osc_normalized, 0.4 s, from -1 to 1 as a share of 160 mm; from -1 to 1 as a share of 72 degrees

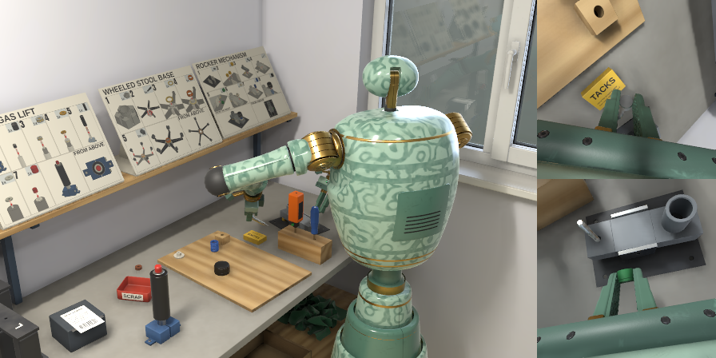R 481 10 67, -14 52 -84, 97 25 -1, 20. L 454 317 105, 46 -7 -88, 83 -33 46, 19. Base. Camera -1556 1062 1164, 85 -35 -39, -38 -93 0

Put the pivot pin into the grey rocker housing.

[0.140, 0.015, -0.132, -0.003, 0.001, 0.010, 0.83, -0.012, -0.246, -0.180, -0.302, 0.192, 0.175, 0.83, 0.000, 0.000, 0.000]
